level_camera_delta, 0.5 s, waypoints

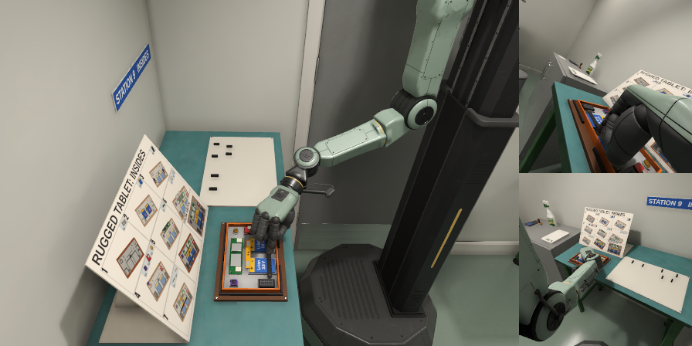R 45 734 631, -22 88 -43, -56 -47 -68, 0, tips 28 52 97, 23 58 149, 8 52 90, -14 48 80. Camera 761, 2 61 79, 100 -3 0

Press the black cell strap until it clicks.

R497491477502500498500t500501500i499501500m500499500r500500500
